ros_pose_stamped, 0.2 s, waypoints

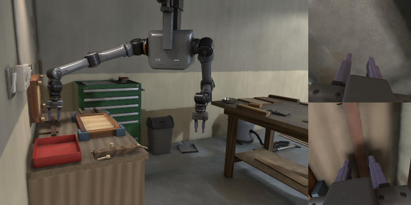R 514 -621 53, 7 -7 -100, 67 -74 10, 40. L 227 260 -7, 11 3 -99, -4 -100 -4, 35. Base. Camera 1668 421 458, -93 -30 -20, -31 95 2
right_pose: {position: {x: 0.5137, y: -0.6205, z: 0.0530}, orientation: {x: 0.932, y: 0.359, z: 0.020, w: 0.044}}
right_gripper: {position: 0.0400}
left_pose: {position: {x: 0.2269, y: 0.2605, z: -0.0075}, orientation: {x: -0.998, y: 0.019, z: -0.053, w: 0.018}}
left_gripper: {position: 0.0345}
base: {forward: 0.0000, left: 0.0000, turn_left: 0.000}

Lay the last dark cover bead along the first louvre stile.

right_pose: {position: {x: 0.5146, y: -0.6207, z: 0.0531}, orientation: {x: 0.932, y: 0.359, z: 0.019, w: 0.045}}
left_pose: {position: {x: 0.2270, y: 0.2604, z: -0.0077}, orientation: {x: -0.998, y: 0.019, z: -0.053, w: 0.018}}
